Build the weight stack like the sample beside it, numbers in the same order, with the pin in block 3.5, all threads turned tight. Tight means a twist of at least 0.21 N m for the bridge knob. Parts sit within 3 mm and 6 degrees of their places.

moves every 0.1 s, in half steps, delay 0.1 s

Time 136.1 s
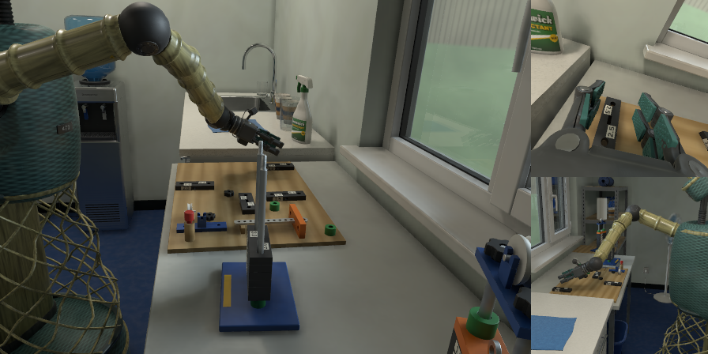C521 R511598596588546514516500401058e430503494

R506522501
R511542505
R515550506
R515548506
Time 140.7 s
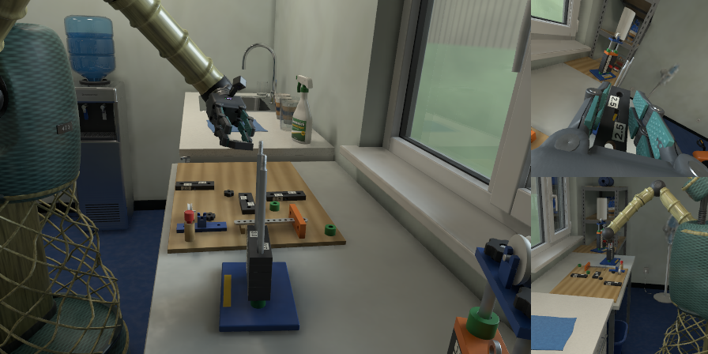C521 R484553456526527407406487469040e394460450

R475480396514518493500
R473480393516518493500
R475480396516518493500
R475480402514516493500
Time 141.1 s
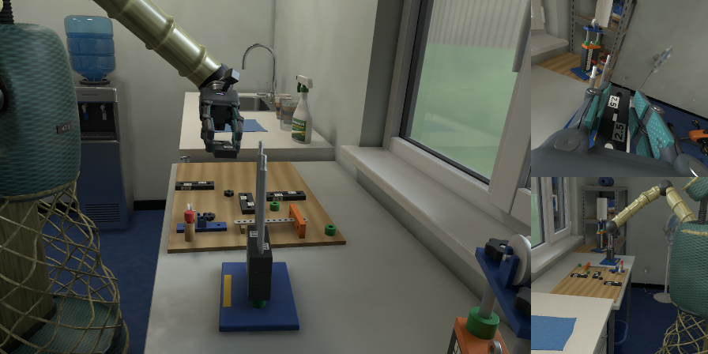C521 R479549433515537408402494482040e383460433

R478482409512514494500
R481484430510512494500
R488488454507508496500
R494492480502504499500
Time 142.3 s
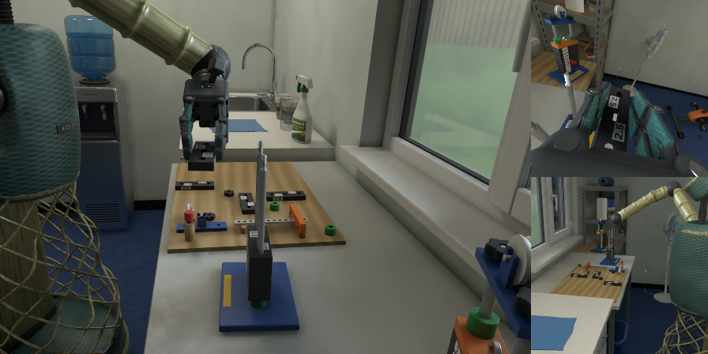C521 R475546413507546411400500493040e373462422

R499496504
hold
hold
hold
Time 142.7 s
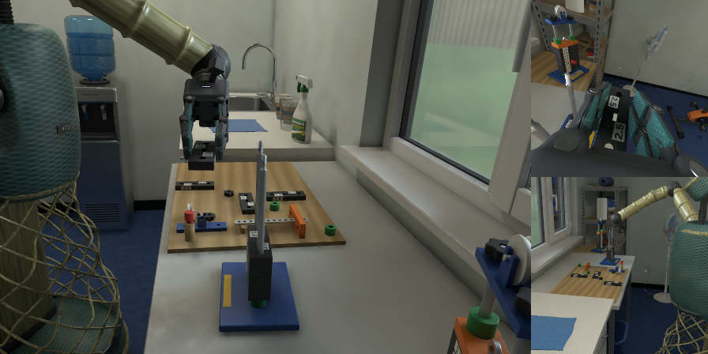C521 R475546413507546411400500493040e373462422

hold
R514484501
R532472503
R552460504500498500500
R565456503
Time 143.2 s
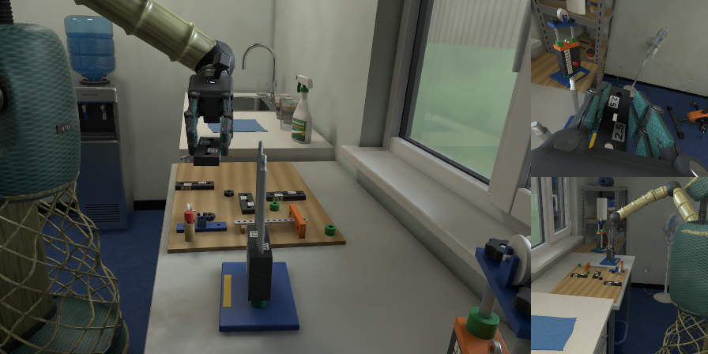C521 R480542413507546411400500493040e376462425

R573464503
R575480503498498500500
R565496503
R547506503
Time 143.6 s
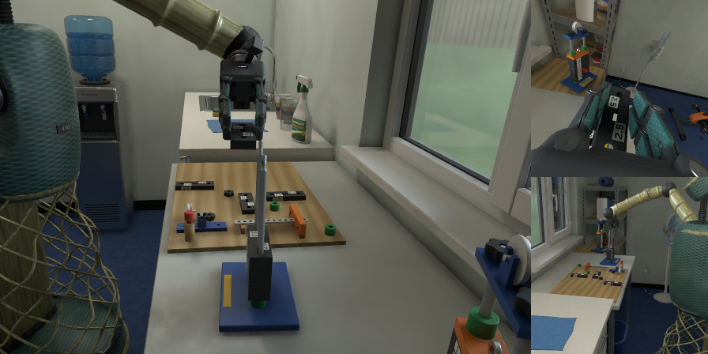C521 R495537413507546411400500492040e386465431

R522516501
R506524501
R500528502
R500526502
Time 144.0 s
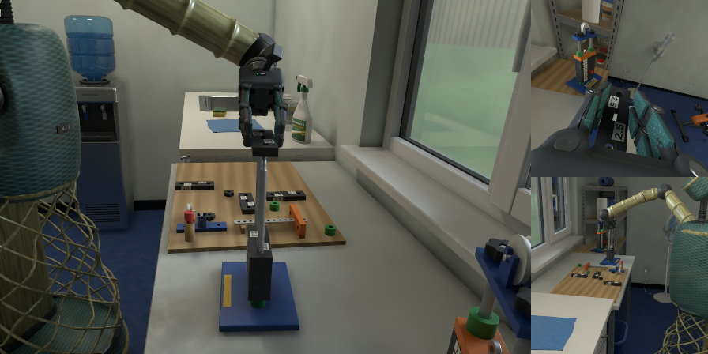C521 R500541413508545411400500491040e389468432

R500514502
hold
hold
hold
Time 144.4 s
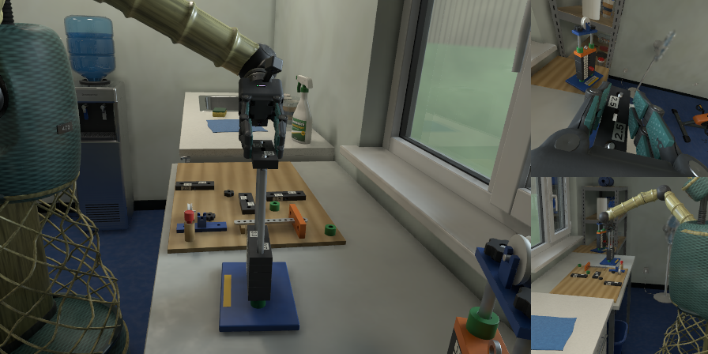C521 R500544413508545411400500491040e390469432

hold
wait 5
R498498501
R498504501
R498508501
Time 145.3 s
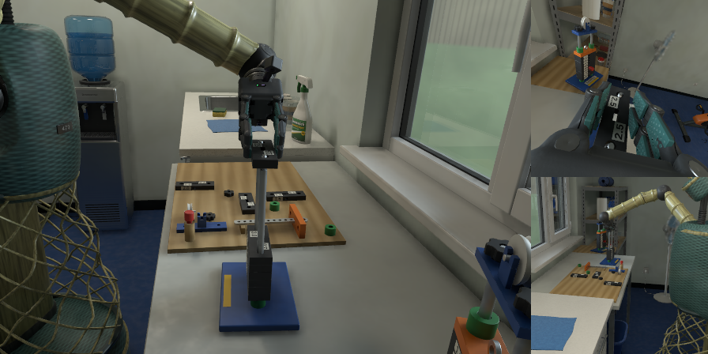C521 R500544413508545411400500491040e390469432

R500514502
R500520502
R500532502
R500544502
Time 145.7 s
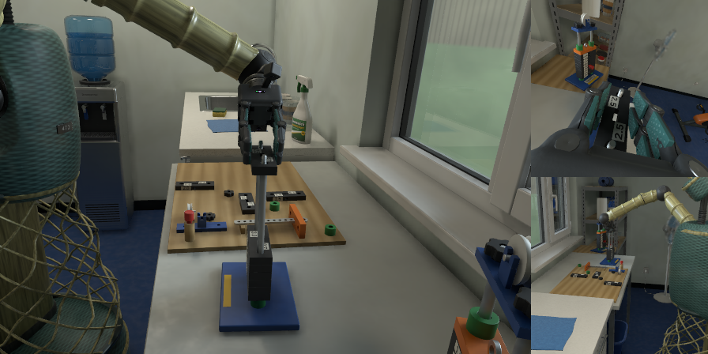C521 R500549413508545411400500491040e392471431

R500564502
R500582502
R500594502
R500592502
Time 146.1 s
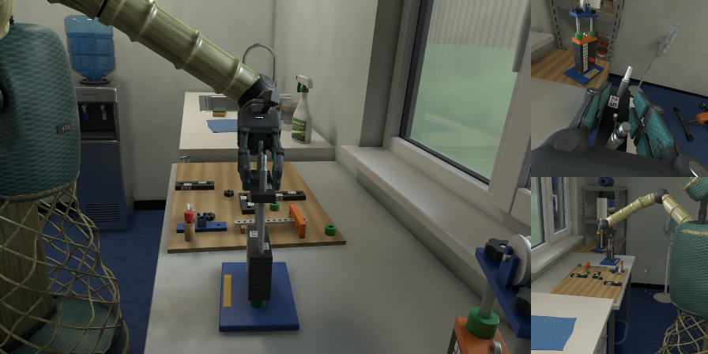C521 R500564413508545411400500491040e398479431

R500578502
R500562502
R500544502
R500530502
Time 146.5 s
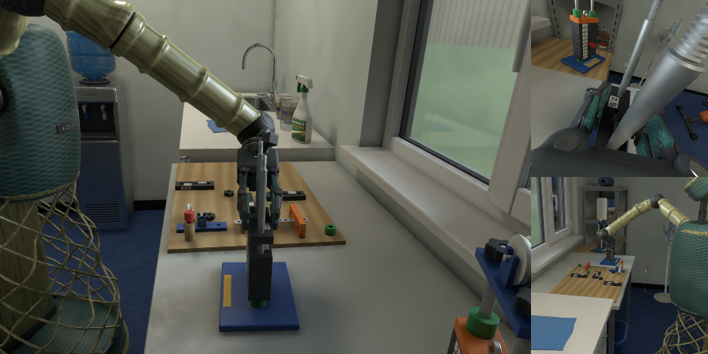C521 R500581413508545411400500491040e403486431

R500516502
hold
hold
R500498502500500500514
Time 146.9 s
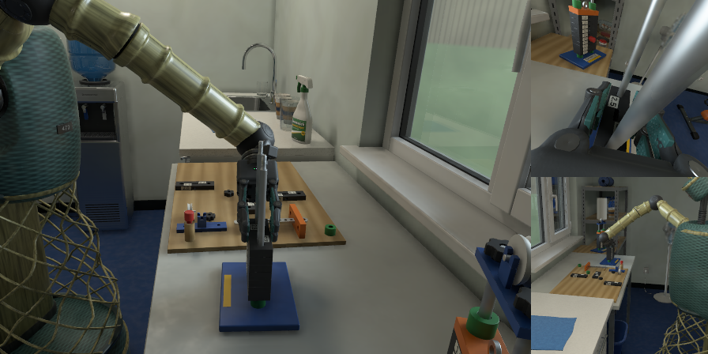C521 R500584413508545411400500491040e403488430

hold
hold
hold
R499498504
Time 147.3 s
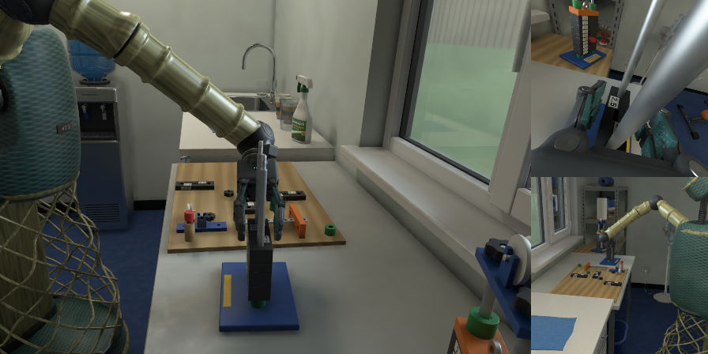C521 R500584413508545411400500491054e403488430

R498492524
R495484548
R493474576
R489470594500496500504
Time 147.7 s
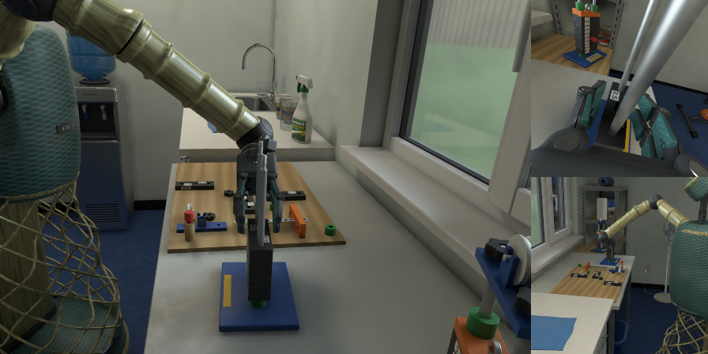C521 R499581423508545411400500491054e404485434

R479480600501484504500
R470488596501474506500
R463496588498468508500
R463502582498464510500
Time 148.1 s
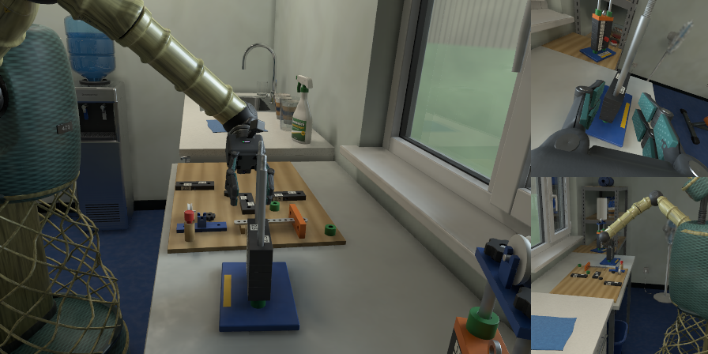C521 R493578443521545414403496474058e402477440

R466508576498464510500
R469508571496464509500
R471510565493464511500
R472512559493464513500
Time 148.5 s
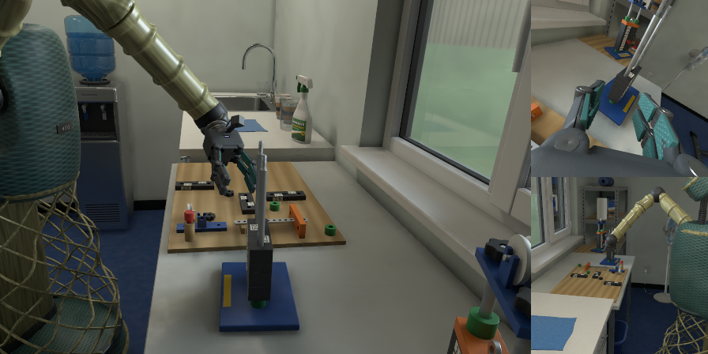C521 R486580459541545421415488449058e399471443

R475514556491466512500
R476516550489466512500
R479518546487466511500
R482518543487466511500
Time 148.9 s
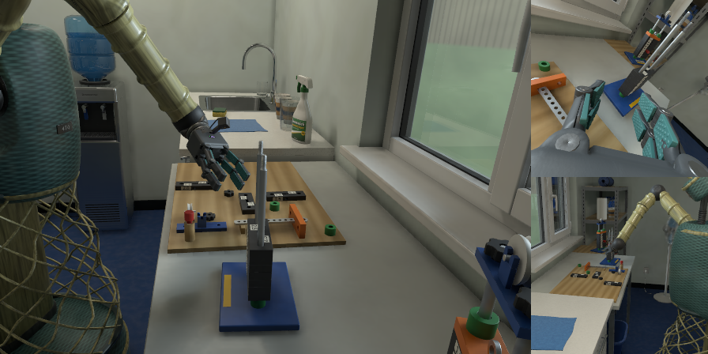C521 R480583470557543430432476430058e399468446

R482520541487466511500
R479522545488464509500
R475524554492464508500
R470524567496464507500
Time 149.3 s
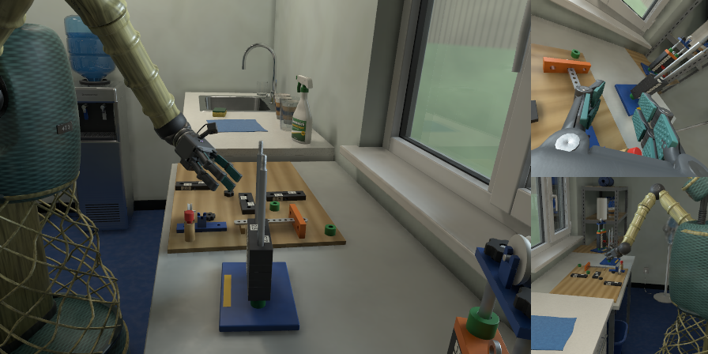C521 R476588480571542443455465418058e400467450

R463522580501464504500e504496517
R456522592505462503500
R452518600510466502500
R452516602514468501500
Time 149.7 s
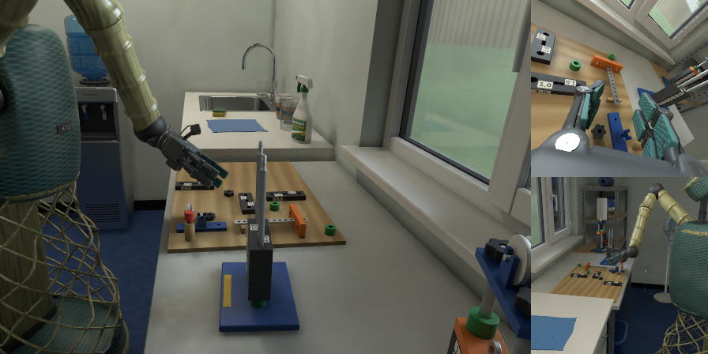C521 R466592499582545465479467408058e401467453

R454516602519472498500e518518504
R452514602521474497500e521524507
R451512604523476497500e525530506
R451510604523478497500e531534507
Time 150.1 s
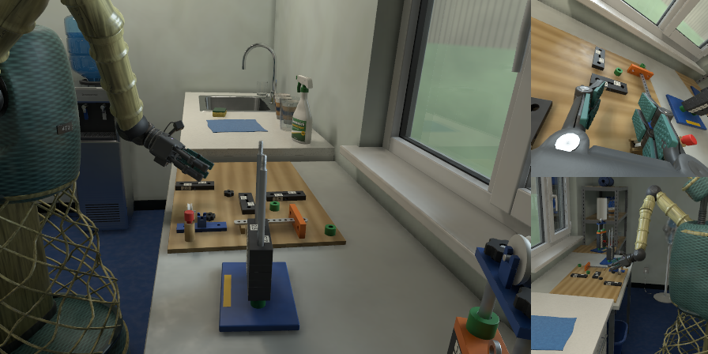C521 R455595521587547489498481402058e406472455

R455510598523478497500e533538510
R458510591523480497500e532540512
R467508572519486498500e528534511
R476504550513490499500e519526508
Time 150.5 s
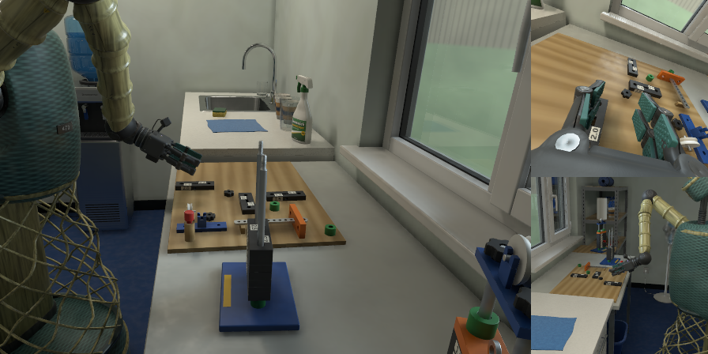C521 R446597540588546508511497401058e412479458

R488502526507494497500e512514503
Re504504499
hold
hold
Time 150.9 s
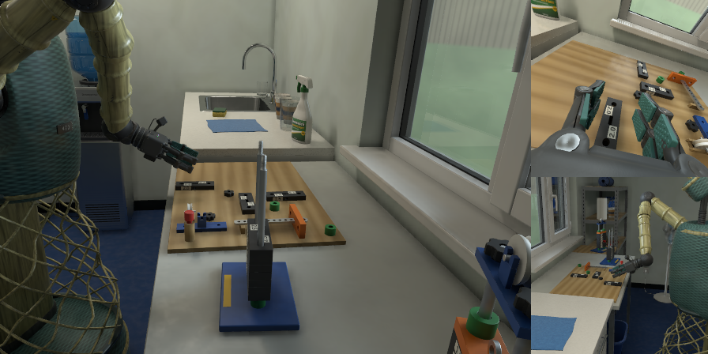C521 R445598543588545512513500401058e414481459

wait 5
R500500500
hold
R500502500
hold
R500500500
R502502500
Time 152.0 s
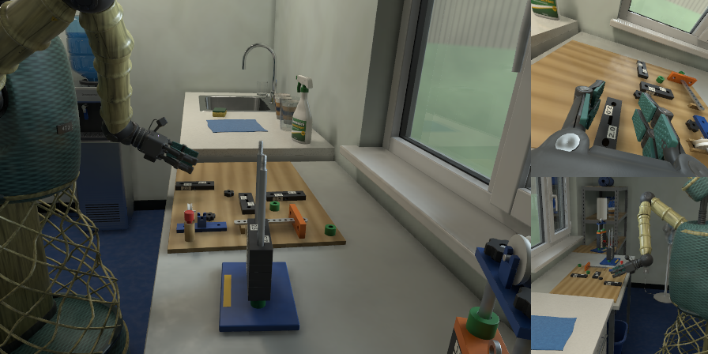C521 R445598543589545512513500401058e414482459

R506522501
R512542503
R516550502e528542511
R514550501e526540510
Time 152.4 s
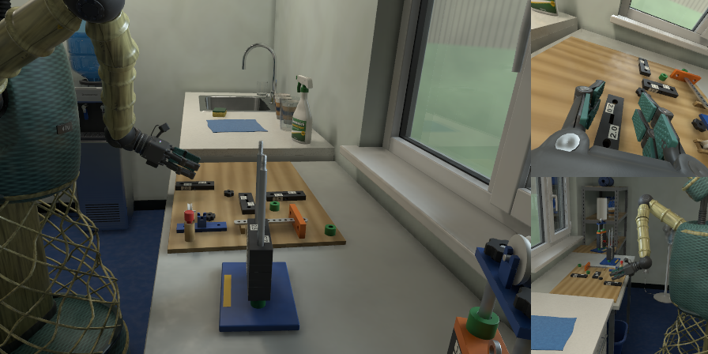C521 R447605543589545511513500401058e418488460

R512544501e522536511
R510536500e517530506
R506520501e510516502
Re504506501
